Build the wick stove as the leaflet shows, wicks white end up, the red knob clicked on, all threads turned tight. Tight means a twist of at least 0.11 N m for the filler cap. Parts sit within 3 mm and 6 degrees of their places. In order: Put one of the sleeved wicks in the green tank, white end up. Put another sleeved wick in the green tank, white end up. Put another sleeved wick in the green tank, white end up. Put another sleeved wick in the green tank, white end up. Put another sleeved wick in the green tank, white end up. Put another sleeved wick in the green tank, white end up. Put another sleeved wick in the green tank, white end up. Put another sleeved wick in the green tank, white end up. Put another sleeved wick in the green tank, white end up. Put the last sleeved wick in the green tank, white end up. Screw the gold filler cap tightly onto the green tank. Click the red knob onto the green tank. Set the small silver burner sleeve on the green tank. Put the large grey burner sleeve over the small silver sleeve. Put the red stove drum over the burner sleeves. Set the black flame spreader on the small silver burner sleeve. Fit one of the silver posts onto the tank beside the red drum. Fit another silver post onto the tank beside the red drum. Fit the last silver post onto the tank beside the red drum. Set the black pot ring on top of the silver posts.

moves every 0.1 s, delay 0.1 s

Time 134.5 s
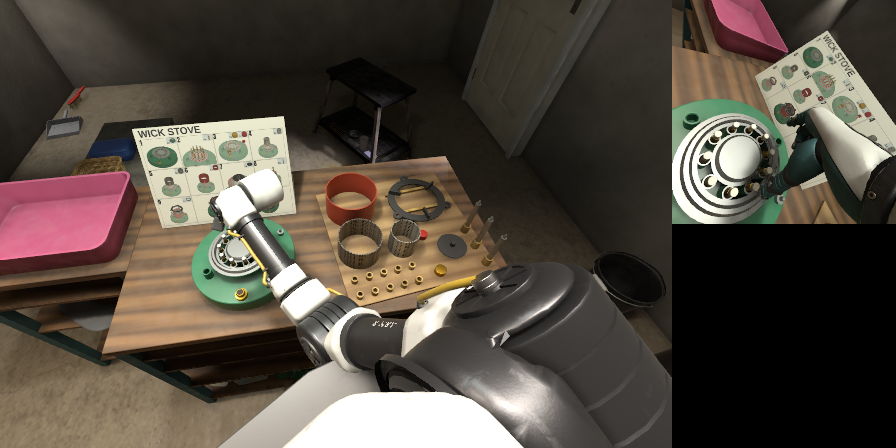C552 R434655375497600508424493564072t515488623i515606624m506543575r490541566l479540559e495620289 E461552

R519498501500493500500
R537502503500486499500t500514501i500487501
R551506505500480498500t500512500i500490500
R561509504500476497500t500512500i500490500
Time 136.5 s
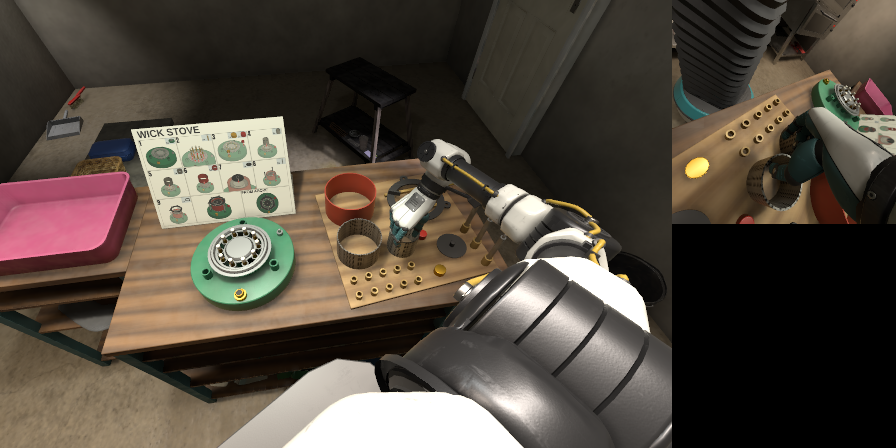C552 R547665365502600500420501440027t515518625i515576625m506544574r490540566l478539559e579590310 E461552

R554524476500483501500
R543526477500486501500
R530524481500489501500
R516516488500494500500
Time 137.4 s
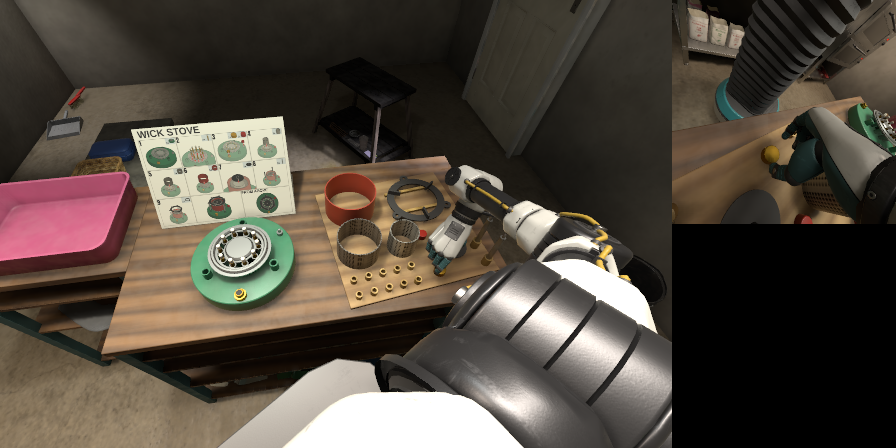C552 R566677356500600500435500424027t515518625i515576625m506544574r490540566l478539559e579592307 E461552

hold
hold
R498498500
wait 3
R499503500501499500500
R499508501
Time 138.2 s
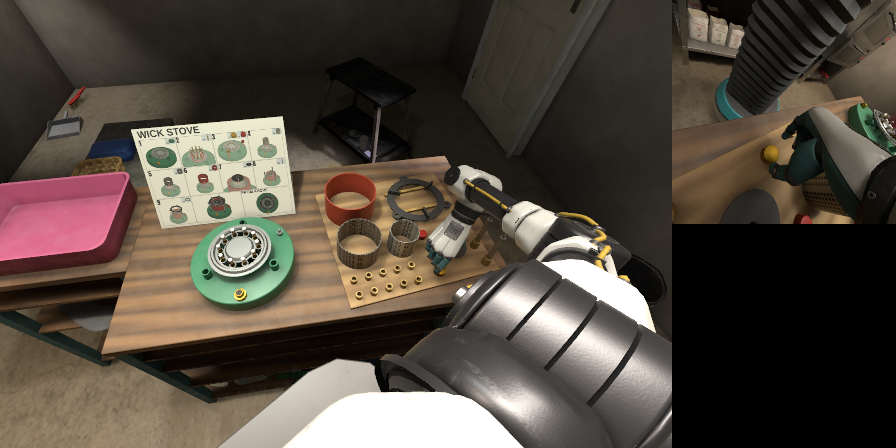C552 R566677356500600500435500424027t515518625i515576625m506544574r490540566l478539559e579593307 E461552

R499512501
R499512500
R499512499
R499509499
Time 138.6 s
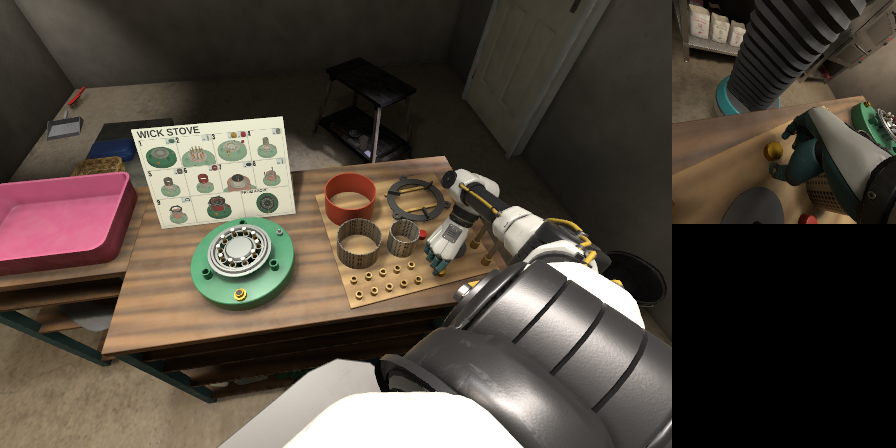C552 R566682357499600500435500424027t515518625i515576625m506544574r490540566l478539559e573598308 E461552

R498505498
hold
hold
Rt500507499i500496500
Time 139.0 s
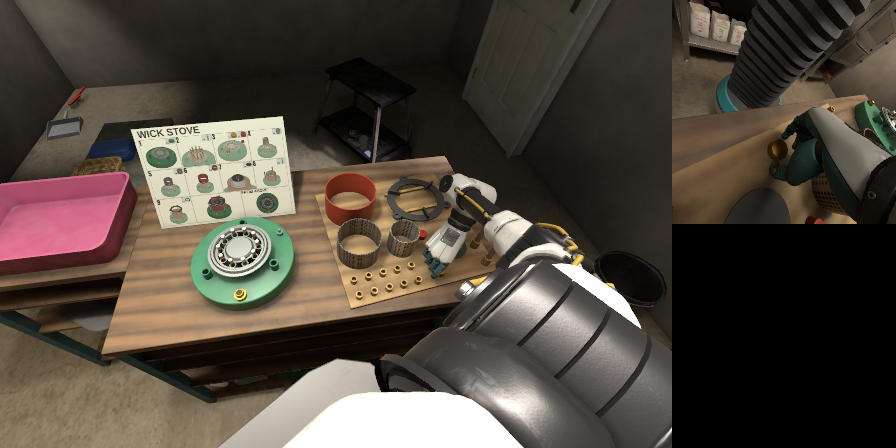C552 R566685357500600500435500424027t515518625i515576625m506544574r490540566l478539559e572599308 E461552

hold
Rt500505500i500496500
Rt500503500i500496500
Rt500503500i500496500
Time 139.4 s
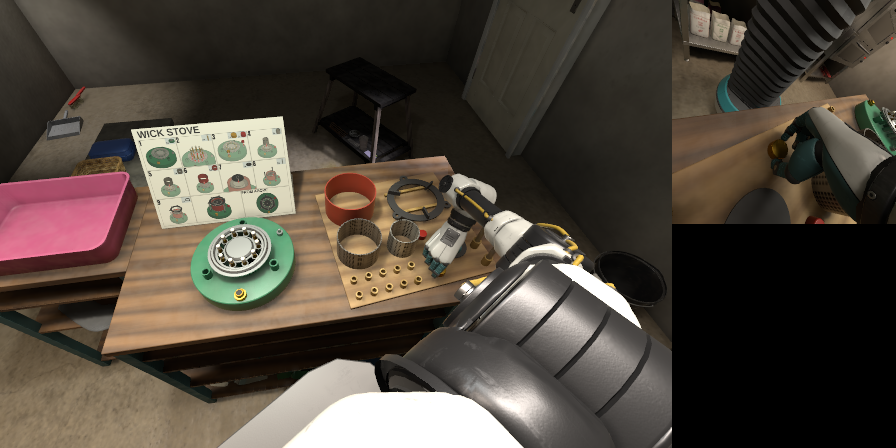C552 R566685357500600500435500424018t515524624i515571625m506544574r490540566l478539559e572599308 E461552

R499498499t500504500i500496500
Rt500499500i500499500
Rt500503499i500496499m500500499r500500499
Rt501507498i501492498m500500497r500500497l501501498
Rt501510498i501491498
Rt501510498i501491498m500500497r500500497l501501497
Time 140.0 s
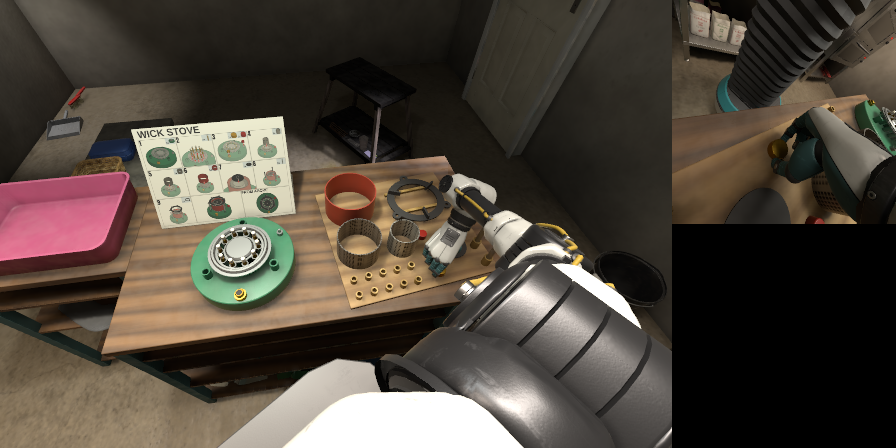C552 R566685357500600500435500424015t515526624i515569625m506544573r490540565l479539559e571599308 E461552

Ri501491498m500500497r500500497
Rt501510498i501490498m500500497r500500497l500500498
Rm500500497r500500497l500500498
Ri501489498m500500497l500500498
